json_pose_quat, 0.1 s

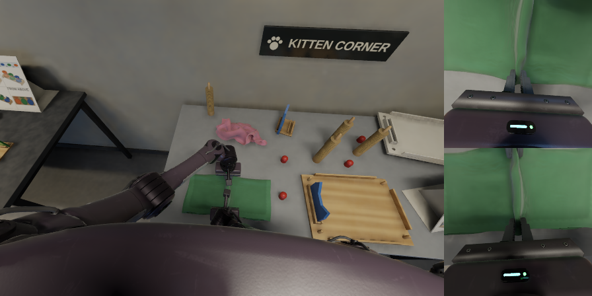R 311 6 47, 39 -4 -92, 4 -100 5, 12. L 460 7 45, -7 -5 -100, -3 100 -5, 11. Base. Camera 124 6 879, 52 5 -85, 10 -100 0
{"right": {"position": [0.311, 0.006, 0.047], "rotation": [0.022, 0.979, 0.023, 0.200], "gripper": 0.012}, "left": {"position": [0.460, 0.007, 0.045], "rotation": [0.034, 0.016, -0.999, 0.025], "gripper": 0.011}, "base": [0.000, 0.000, 0.000]}

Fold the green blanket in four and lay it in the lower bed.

{"right": {"position": [0.312, 0.005, 0.069], "rotation": [0.040, 0.977, 0.044, 0.205], "gripper": 0.007}, "left": {"position": [0.459, 0.010, 0.067], "rotation": [0.023, 0.032, -0.998, 0.047], "gripper": 0.006}}
